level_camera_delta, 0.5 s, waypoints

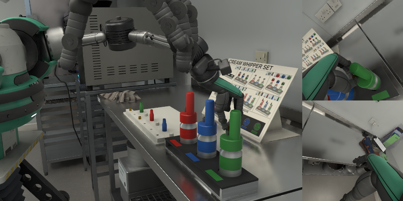R -28 28 287, -1 100 0, 99 1 -13, 96, tips 15 -12 123, 21 106 124, 4 106 125, -13 107 122, -28 104 102. L 195 256 723, 0 100 0, -91 0 -42, 3, tips 15 -37 124, 24 -55 125, 6 -55 125, -10 -42 56, -22 -42 51. Base. Camera 426, -1 25 97, 100 3 0

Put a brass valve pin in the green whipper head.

R500500500 L500500500500500500504t500503501i500498500m500498500r500500500l501500501
